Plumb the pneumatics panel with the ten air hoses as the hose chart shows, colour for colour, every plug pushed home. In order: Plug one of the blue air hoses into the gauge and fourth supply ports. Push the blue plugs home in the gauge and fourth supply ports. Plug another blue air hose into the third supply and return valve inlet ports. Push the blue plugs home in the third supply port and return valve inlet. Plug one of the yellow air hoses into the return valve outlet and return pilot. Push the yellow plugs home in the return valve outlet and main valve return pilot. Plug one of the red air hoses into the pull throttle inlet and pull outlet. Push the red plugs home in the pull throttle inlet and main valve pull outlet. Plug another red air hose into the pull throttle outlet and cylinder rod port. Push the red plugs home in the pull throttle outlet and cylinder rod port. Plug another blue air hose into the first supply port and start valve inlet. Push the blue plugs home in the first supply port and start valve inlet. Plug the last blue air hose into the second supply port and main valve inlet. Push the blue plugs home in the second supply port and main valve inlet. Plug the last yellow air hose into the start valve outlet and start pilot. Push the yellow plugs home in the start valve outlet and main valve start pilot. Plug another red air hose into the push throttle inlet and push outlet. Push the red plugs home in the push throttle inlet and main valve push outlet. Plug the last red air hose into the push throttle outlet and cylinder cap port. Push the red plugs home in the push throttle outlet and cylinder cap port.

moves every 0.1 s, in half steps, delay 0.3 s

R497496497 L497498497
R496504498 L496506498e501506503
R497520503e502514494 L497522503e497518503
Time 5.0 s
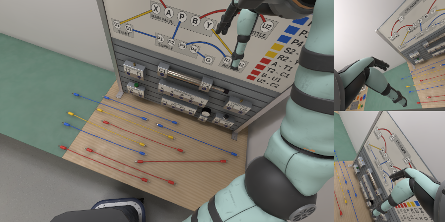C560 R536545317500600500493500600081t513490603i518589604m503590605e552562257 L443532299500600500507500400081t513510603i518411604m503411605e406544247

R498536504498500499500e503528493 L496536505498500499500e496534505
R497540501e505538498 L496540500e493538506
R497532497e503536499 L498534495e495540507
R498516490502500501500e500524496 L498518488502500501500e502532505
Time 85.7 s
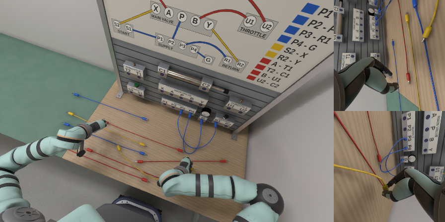C560 R548686284555582485526500597001t513531604i513552606m506538553e587624254 L440676331470582549415500447013t513478604i513441606m505463562e367662275

Rt501506498i501493498m500500501
hold
Rm500500502
hold
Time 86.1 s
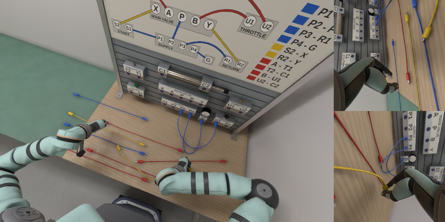C560 R548686284555582485526500597002t513531604i513552606m506538553e586624255 L440676331470582549415500447013t513478604i513441606m505463562e367662275

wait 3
R502498496
R502500496
hold
hold
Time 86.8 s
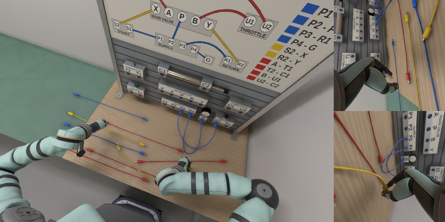C560 R548686284555582485526501597002t513530604i513552606m506538555e586624255 L440676331470582549415500447013t513478604i513441606m505463562e367662275

hold
L509496499491500505500
L521498502481500509500
Rt500507498 L547508503472502514500
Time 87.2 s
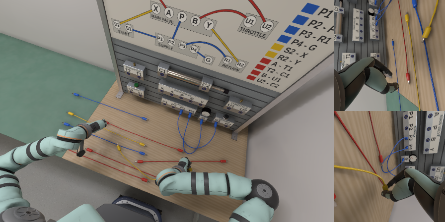C560 R548686284555582485526501597002t513530604i513552606m506538555e587624255 L440676331470582548415499447013t513478604i513441606m505463562e367662275

L571520498467502516500
L585526484474502515500
L587528470487502510500e589520547
L573526453507502503500e565538515
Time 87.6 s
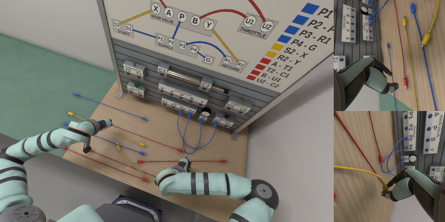C560 R548686284556582485526501597002t513530604i513552606m506538555e587624255 L449680332462587532416482450013t513478604i513441606m505463562e379659289

L551526442524500495500e541548491
L527522453525500491500
L510518472520500493500
L503510488512500497500
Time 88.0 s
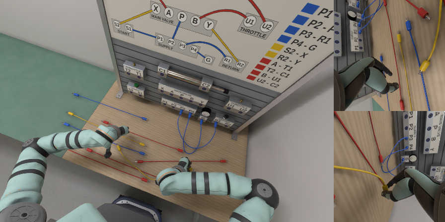C560 R548686284555582485526501597002t513530604i513552606m506538555e586624255 L466687321460583537416482449013t513478604i513441606m505463562e393666294

hold
hold
hold
hold
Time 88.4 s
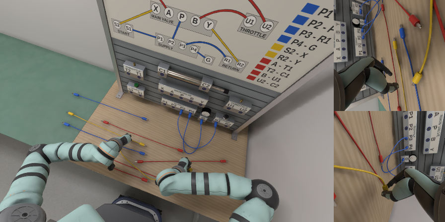C560 R548686284555582485526501597002t513530604i513552606m506538555e587624255 L467689320461581544415488448013t513478604i513441606m505463562e393670291

L496510470505502493500t500499500i500504499
L493524440508502486500t501494499i501508498m500500498
L493532431508502486500t500499500i500503499m500500499
L492536438507502488500i500498501m500500501
L493528466506500492500i499496501m500500501
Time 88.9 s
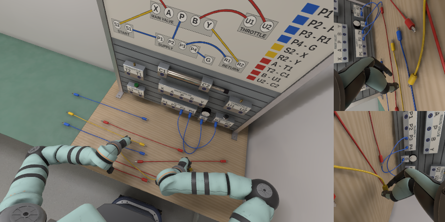C560 R548686284555582485526501597002t513530604i513552606m506538555e587624255 L466692314466582547415494448010t513477604i513445605m505463562e390674287

Rt499507498 L493516495
L496506505
L499500502
Lt500501500
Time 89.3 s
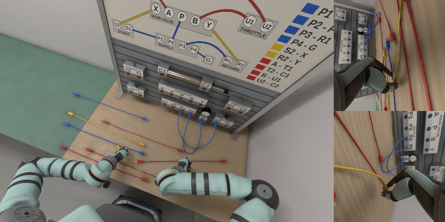C560 R548686284555582485526501597002t512530604i513552606m506538555e587624255 L464699306471582550414501449011t513477604i513443605m505463562e385677280

hold
L500498500
L494498508
L490498518t500498500i500502500
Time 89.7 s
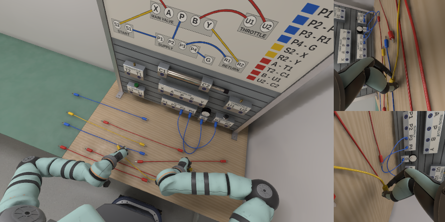C560 R548686284555582485526501597002t512530604i513552606m506538555e587624255 L464699307471582550414501449011t513477604i513443605m505463562e385677280

L493500512t500496500i500505500
L497502503
Lt501496500i501506500
Li501507499
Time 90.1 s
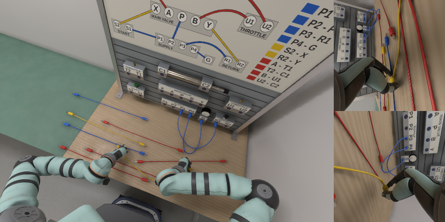C560 R548686284555582485526501597002t512530604i513552606m506538555e587624255 L463699309471582550414501449009t512476604i512445606m505463562e383675281

Lt500497500i501508499
L498502499t500497500i501509499
Rt502507498 Lt500497500
Lt501499499i501506498
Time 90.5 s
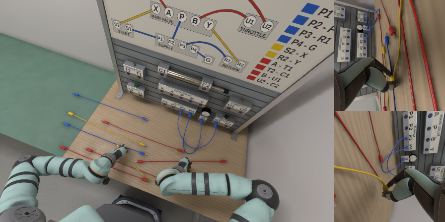C560 R548686284555582485526501597002t512530604i513552606m506538555e587625255 L463699309472582550414502449004t512472604i513448606m505463562e383675281

Lt501494498i502511496m500500499
Lt502489496i503515494m500500497
Lt501487496i503516494
Lm500500497
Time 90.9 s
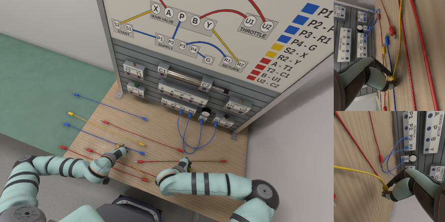C560 R548686284555582485526501597002t512530604i513552606m506538555e587625255 L463699309472582550414502449003t513472604i513449606m505463562e383675281

Li502514495m500500497e504522480
L499502497e510550452
Lm500500497e519564436
Le525564432
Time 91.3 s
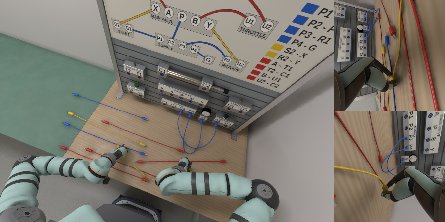C560 R548686284555582485526501597002t513530604i513552606m506538555e587625255 L463699309472582550414502449002t513471604i513450606m506463558e383677279

Le522546449
Lm500500498
hold
hold
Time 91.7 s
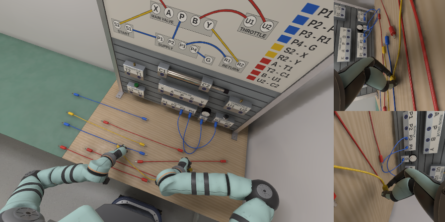C560 R548686284555582485526501597002t513530604i513552606m506538555e587625255 L463699309472582550414502449002t513471604i513450606m506463556e388689266

Re501512498 Lm500499498
Re508534491
Re513554486
Re512560483
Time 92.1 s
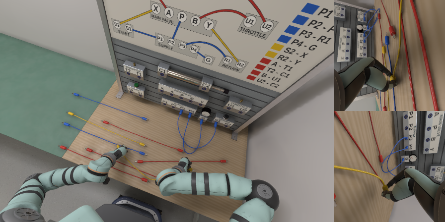C560 R548686284555582485526501597002t513530604i513552606m506538555e587625255 L463699309471582550414502449002t513471604i513450606m506462553e388689266

Rt501509497i501492498e507554483
Rt501508497i501494498e502534490
Rt501509497i501492498m500500499
Rt501507498i501493498
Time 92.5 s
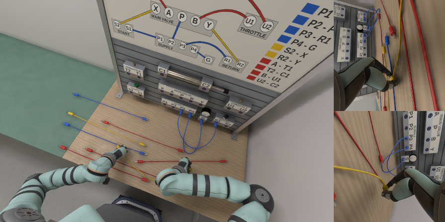C560 R548686284555582484526501597002t513530604i513552606m506538555e589636251 L463699309471582550414502449002t513471604i513451606m506462553e388689266

Rt500506498m499500500
Rm500500501
R500494500 L500498500497502501500
R502486510494496504500 L509486510494508499500
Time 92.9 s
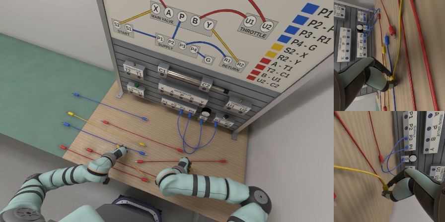C560 R548686284555582485526501597002t513531604i513552606m505538554e589638251 L463699309471582550414502449002t513471604i513451606m506462553e388689266

R504474521484490511500e516530474 L521470522492514499500
R507462534475482518500t501508498i501492498e516526474 L540450535487520499500t501491498i501510497
R509452545471474522500t501509497i501491497m500500499e512512481 L554434541483526499500t501495498i501506498
R508446551472472525500t501510497i501489497e508502492 L565430541484528497500t501494498i501507498m500500501
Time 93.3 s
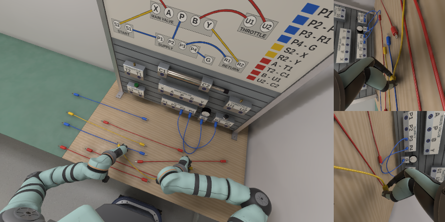C560 R548684287553583482522507597002t512530604i513552606m506538555e591640248 L466696312475584549411500454002t513471604i513451606m506462553e390688270

R509442554476472525500t501512496i502488496 L571430537485528495500t501492497i501508497
R509444554480472526500t501513496i502487496m500500499 L575434533485528494500t501490497i501509497
R512446553483472525500t502514495i503486495 L579438528485526494500t501489496i502511496
R516450553488472523500 L584442523488522493500t501488496i502512496m500500499e579462545
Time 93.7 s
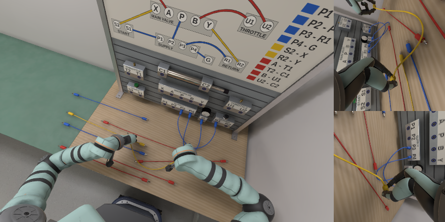C560 R550673298541587472500531595001t512531604i513552606m506538554e592641247 L480682321485590542404496473003t513472604i513451606m506462553e403679288

R522452551490474522500i502486495 L586446522491522492500t501487496i502513495e582466533
R525454548495474522500 L589448521493522491500e580466526
R529456545500474520500 L590448519496520489500e581464520
R535462541506474516500 L589452517496518489500e580466511
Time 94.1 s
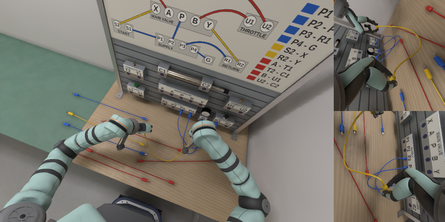C560 R554661312529591469470539587001t512531604i514552606m506538553e589641251 L502669328498594534400500494003t513472604i513451606m506462553e419669299

R541466535512472514500 L590454515498516488500
R551474528515470511500 L592458514504516486500
R560482524521468507500e489524504 L592462514506516485500
R567494516527464503500 L588466514508514486500
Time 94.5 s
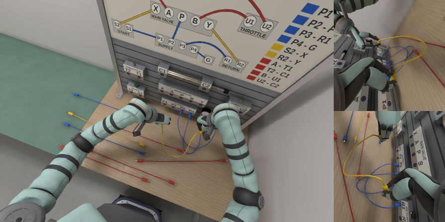C560 R563653321522595479448529580001t512531604i513552606m506538553e585642254 L523658332509595530401507508003t513472604i513451605m506462553e437660303

R567502507526468500500 L577472514510512487500
R539502501516482498500 L543484507e526478496
R509498499 L508494501504500495500
Rt502512496i502488496 L494498499t502488496i502511496
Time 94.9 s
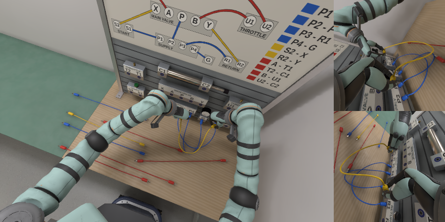C560 R576653326520598500430515570001t512531604i513552606m506538553e585647252 L540652335520592532403515518003t512472604i513451605m506462553e452652302

R494496498501500498500t501507498i501492498 Lt501493498i501506498
Ri501494498 Lt501494499i501505499m500500501
Rm500500501 Lt501494498
Ri501493498 Lm500501502
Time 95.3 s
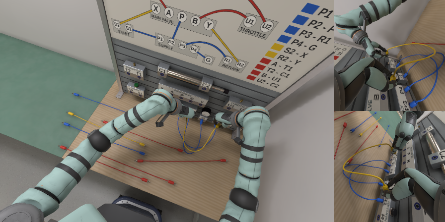C560 R577653326521598503428514568001t513531604i513552606m506538553e585648252 L541651335522591534403516518003t513472604i513451606m506462553e452651302

Rt501507498 Li501507498
R492494499 L494496499
hold
R494494498
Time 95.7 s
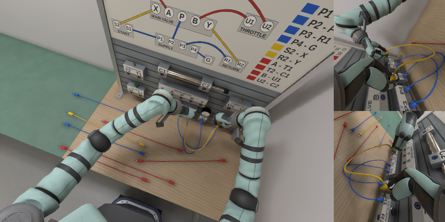C560 R577653326521598503428513569002t512531604i513553606m506538554e585648251 L542652335522591534403516518003t513472604i513450606m506463554e452651302

hold
hold
hold
hold
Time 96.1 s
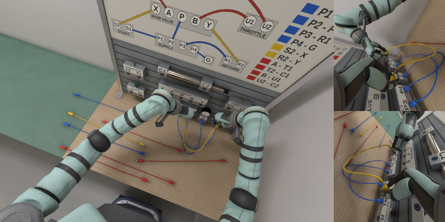C560 R577653326521598503428514569002t513531604i513553606m506538554e585648252 L541652335522591534403516518003t513472604i513450606m506463555e452651302

R530514496514484497500 L523492503504504495500e509482504
R561534494528468495500 L547490512511510490500e517464505
R569550493534466491500i501492498 L550494515514510488500e516468503
R561562494534466486500t501509497i502490497 L542500514516508487500t501492498i501509497m500500499e513480499
R547578496532466486500t501510496i502489497 L529510515516506487500t501491498i501510497m500499499e507494499
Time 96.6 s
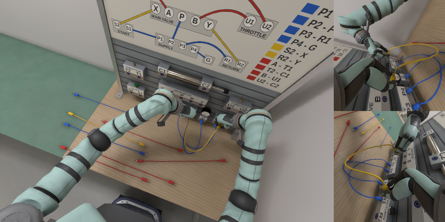C560 R586658326522596520419506558002t513531604i513552606m506538554e586654249 L548651337527589537405519524003t513472604i513450606m506463555e454647303

R534582502531470485500t501512496i502488497m500500499 L517512516516506489500t501489497i501511496e506502496
R522568505523478486500t501513496i502487496 L510514513512506492500t501488496i502512496m500499499
R512548503516486489500t501514495i502485495 L505510509509504495500t501492497i501508497
R504524502507492494500t501512496i501487496 Lt501494498i501506498
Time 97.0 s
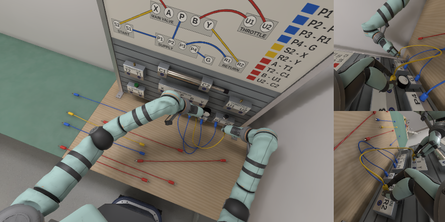C560 R595673327522586545408503540001t513531604i513552606m506538554e583668242 L555653341535582545407523530003t513472604i513450606m506462554e455645302

Rt501507497i501491497 L496498498501500498500m500501501
Rt501506498i501493498
Rm500500501
hold
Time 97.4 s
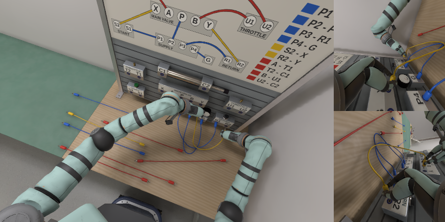C560 R597680328522582553406504533002t512531604i513552606m506538553e581671240 L556655342538580547409524533003t513472604i513450606m506462554e456646302

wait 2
R502494505498498499500t501508498i501492498 L500492500503510499500t500493498i501507498
R506490511496496500500t501509497 L500488504505520498500t500492498i501508498
R506490511 L501490507503516497500
R502494510i502491497m500500499 L501496509i502509497m500500499
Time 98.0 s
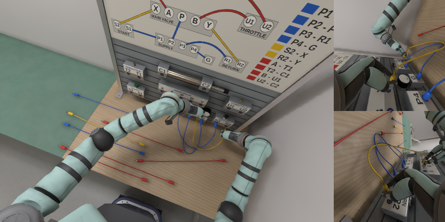C560 R598680328522582552406505533002t513530604i513552606m506537554e581670241 L556654343540579546410524536003t513472604i513450606m506463554e456646302

R501496507500500500500 L499496506500500500500
R499496506 L499496506i501508497
R499494506 L499496506
R499496506 L498496506
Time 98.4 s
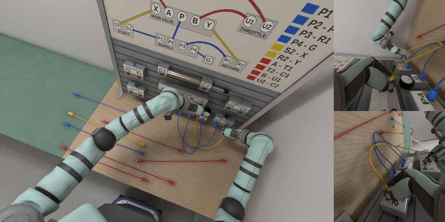C560 R599680331521583551405505532001t513531604i513552606m506537553e582666244 L557654345544578545413525542003t513472604i513450606m506463554e458644301

Lt500490497i501509498
Lt500488496i502511497
L498500504t500487495i502513495
Rt500510497i501490497 Lt500486495i503515494
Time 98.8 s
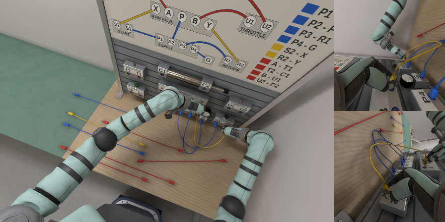C560 R600679332521583551405505532001t513531604i514552606m506537553e581665245 L557653345544578545413525542003t514472604i513451605m506463553e459643301

Rt500511496i501489496 Lt499484494i503517493
R498496499t500513495i501487496 Li503517493
Rt500515494i502485495
Rt500516494i502484495 Lm500499499
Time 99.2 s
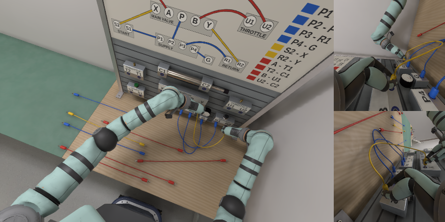C560 R600679332521583551405505532001t513531604i514552606m506537553e581665245 L558653346543578545413525542001t515471604i514451606m506463553e459642301

Rt500517493i503482493
Rt501517493
Ri504481493
Ri503482493
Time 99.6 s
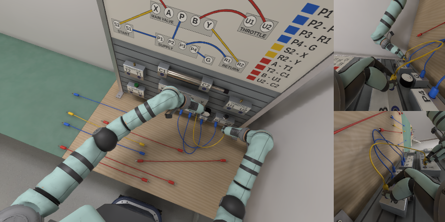C560 R599679332521583551405505532000t513532604i513552606m506537553e581665245 L558653346543578545413525542001t513471604i515451606m506462553e459642301

Lt503484494
Rt500512496i500487496 Lt504487495i501513495
Rt500513495i503485495 Lt504489496i501511496
Rt500516494i503482494 L495496496t503495498i500506498
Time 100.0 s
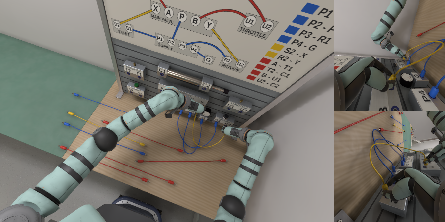C560 R600679332521583551405505532000t513532604i513552606m506537553e581665245 L558654346543578545413524542000t511469603i515452605m506462552e459642301

Rt501517493i503481493 L494496489m500500501
L490498483i500506498
L489498480t501495499
L492496483t500495499m500501501
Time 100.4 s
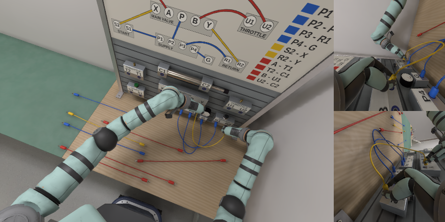C560 R600679332521583551405505532000t513532604i513552606m506537553e581665245 L557653345543578545413524542001t513471603i514451606m506462552e459643301

hold
hold
Rt500515494i501484494
Rt501516493i502483493
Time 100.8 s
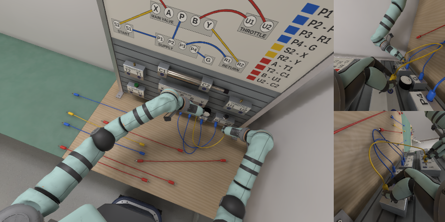C560 R600679332521583551405505532000t513532604i514552606m506537553e581665245 L556653343543578545413524542002t514471604i514451605m506462553e456645302

Rt501517493i503482493
hold
Rt500512496i501487496
Rt500510496i499489496
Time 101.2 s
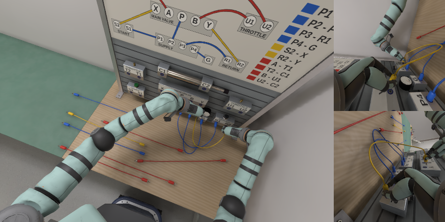C560 R600679332521583551405505532000t513531604i514552606m506537553e581665245 L556653343543578545413524542001t514471604i514451605m506463554e456645302

Rt500512496i499487496
Rt501514495i501485495
Rt501516494i502483494 Li500505499m500500501
Ri503482493
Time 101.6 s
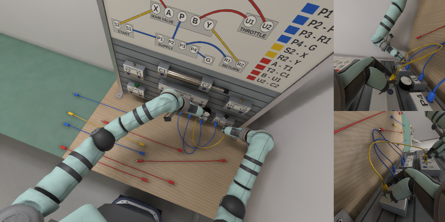C560 R600679332521583551405505532001t513531604i514552606m506537553e581665245 L556653342543578545413524542001t514471604i514451605m506463554e456645302

Rt501517493
Ri502481493 Li501506498
Rt501514495i501484494
Rt500512495i501486495
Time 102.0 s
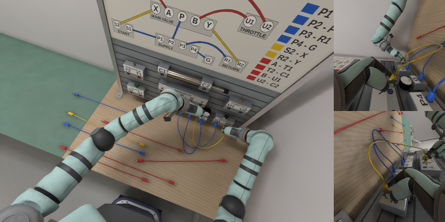C560 R600679332521583551405505532000t513532604i514552606m506537553e581665245 L556654343543578545413524542001t514470604i513451606m506463554e456645302

Rt501515494i503484494 L496496498497500501500t500493498i501507498
R498496499t501514495i502485495 L498496504487498505500m500500499
Rt501515494i502484494 L499494508477498508500
Rt501517493i503482493 L499494508475498509500t500493498
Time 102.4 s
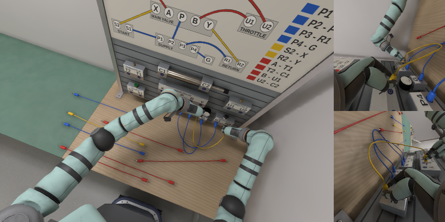C560 R600679332521583551405505532001t513531604i513552606m506537553e581665245 L556654343543578544413524542001t514470604i513452606m506463555e457645302

Ri503482493 L497496507479498508500
L498496506489498504500m500499499
Rt501515494i501484494 L499496508497498501500i501508497
Rt501517493i502482493 L499496508
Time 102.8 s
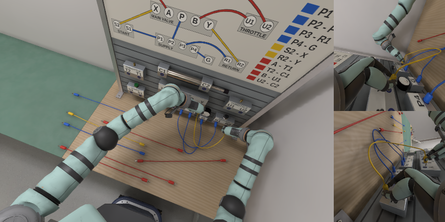C560 R600679332521583551405505532001t513531604i514552606m506537553e581665245 L557653344538587531411526537000t513470604i513451606m506463554e463637300

L499496506
L500496504
Rt501516494 L498496504t500492498
Rt500511496i501488496 Lt500490497i502509497
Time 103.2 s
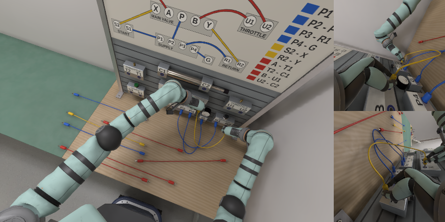C560 R600679332521583551405505532001t513531604i514552606m506537553e581665245 L557654346537588529410526535001t513470604i513452605m506462553e465633299

Rt500508498i500492498 Li502510497
Ri500491497
Rt500510496i501489496 Lt499488496i501512496
Rt501513495i503486495 Lt500486495i502514495
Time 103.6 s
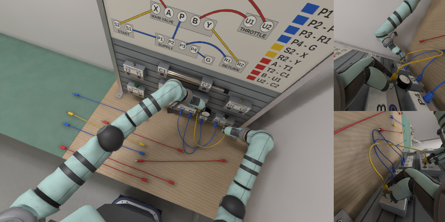C560 R600679332521583551405505532001t513531604i513552606m506537553e581665245 L558653347537588529410526535001t514471604i514451606m506462553e467632298

Rt501515494i503484494 L494498498t500485494i502516494
Rt501512496i502488496 L492498492
Rt500508497i500491497 L489498484
Rt500510497i501489497 L488496482t501488496i502513495
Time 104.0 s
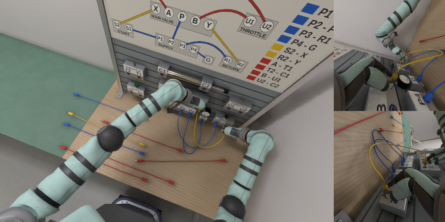C560 R600679332521583551405505532001t513531604i513552606m506537553e581665245 L558653347537588529410526535002t513471604i514450606m506462553e466632299

Rt500512496i502487496 L490496483t501492498i502509497
Rt500514495i502485495 L492498488t501494499i501508498
Rt501516494i503484494 Lt501493498m499501501
Rt501517493i503482493 Li501507498
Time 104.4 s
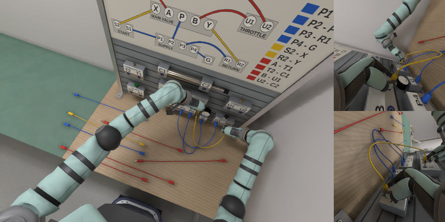C560 R599679333521583551405505532001t513531604i513552606m506537553e581665245 L556653345537588529410526535002t512471604i513450606m506462553e463637300

hold
L497496497
Rt501517493
hold
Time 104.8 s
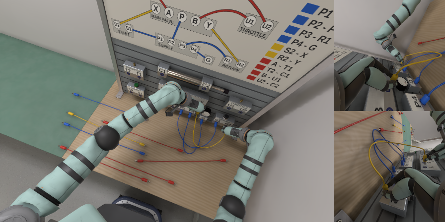C560 R600679332521583551405505532001t513531604i513552606m506537553e581665245 L556653344537588529410526535003t512472604i513450606m505463554e462637301

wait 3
L497494503497486501500i501509497m500500501
L498492506497474501500t501492497
L499494506498482499500m500500499
L499498508t501491497
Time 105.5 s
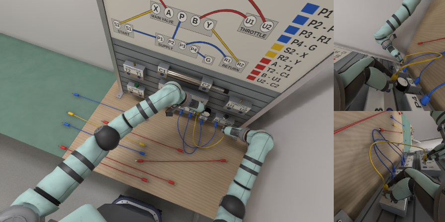C560 R600679332521583551405505532000t513531604i513552606m506537553e581665245 L556653344535589530408526531002t512472604i513450606m505463554e462637301

L499496508
L499496506
L500496504
L498496504
